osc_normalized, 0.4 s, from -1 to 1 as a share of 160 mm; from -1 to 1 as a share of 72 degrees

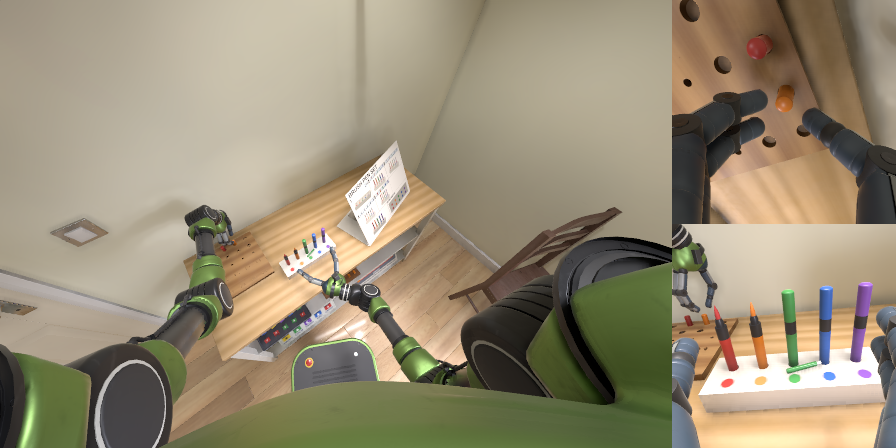R 456 10 132, 89 46 0, 46 -89 0, 126, tips 0 -75 145, 12 74 147, -12 74 147. L 654 381 72, -8 1 -100, 100 -4 -8, 26, tips 0 22 146, 12 -20 147, -12 -21 147. Base. Camera 102 -10 939, 54 -8 -84, -15 -99 0

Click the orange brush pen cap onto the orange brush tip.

[0.000, 0.000, 0.000, 0.000, 0.000, 0.000, -1.00, 0.000, 0.000, 0.000, 0.000, 0.000, 0.000, 0.000, 0.000, 0.000, 0.010, -0.010, -0.175, 0.000, 0.000, 0.000, 0.59, 0.000, 0.000, 0.000, 0.000, 0.000, 0.000, 0.000, 0.000, 0.000, 0.000, 0.000, 0.000]
